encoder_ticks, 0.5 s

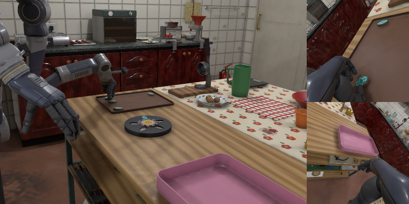R joints 37 16 7 129 26 -115 -27, 352 -345 211, 0 0 -100, 100 0 0, 96, tips 15 -12 123, 21 106 124, 4 106 125, -13 107 122, -28 104 102. L joints 9 -1 27 101 -29 -78 54, 313 484 23, 1 0 -100, 0 -100 0, 17, tips 17 -24 106, 17 -70 107, 6 -43 74, -10 -40 66, -21 -39 59. Torso joints 584. Base. Camera 635 -970 497, -7 95 -31, 100 8 2
2472,2232,2127,3520,2339,739,1739,96,15,-12,123,21,106,124,4,106,125,-13,107,122,-28,104,102,2153,2042,2359,3201,1716,1160,2659,17,17,-24,106,17,-70,107,6,-43,74,-10,-40,66,-21,-39,59,584,0,0,2048

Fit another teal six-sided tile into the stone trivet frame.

2472,2232,2127,3519,2339,739,1739,96,15,-12,123,21,106,124,4,106,125,-13,107,122,-28,104,102,2151,2032,2356,3172,1717,1194,2675,12,17,-29,106,17,-66,107,6,-43,74,-10,-40,65,-21,-39,59,584,0,0,2048
